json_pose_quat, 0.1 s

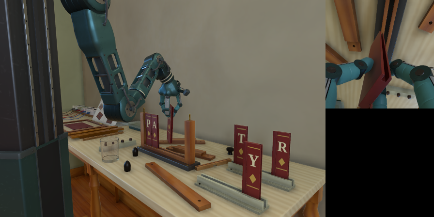R 272 369 210, -7 20 -98, -92 -40 -2, 4, tips 0 -18 152, 6 3 148, -5 3 150. Base. Camera 351 -615 364, -11 99 -13, 99 10 -2
{"arm": {"position": [0.272, 0.369, 0.210], "rotation": [0.067, -0.832, 0.544, 0.084], "gripper": 0.004, "thumb": [0.000, -0.018, 0.152], "index": [0.006, 0.003, 0.148], "middle": [-0.005, 0.003, 0.150]}, "base": [0.000, 0.000, 0.000]}

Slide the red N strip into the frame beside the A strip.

{"arm": {"position": [0.250, 0.384, 0.193], "rotation": [0.039, -0.900, 0.434, 0.018], "gripper": 0.019, "thumb": [-0.001, 0.019, 0.124], "index": [-0.003, -0.018, 0.136], "middle": [0.014, -0.022, 0.128]}, "base": [0.000, 0.000, 0.001]}
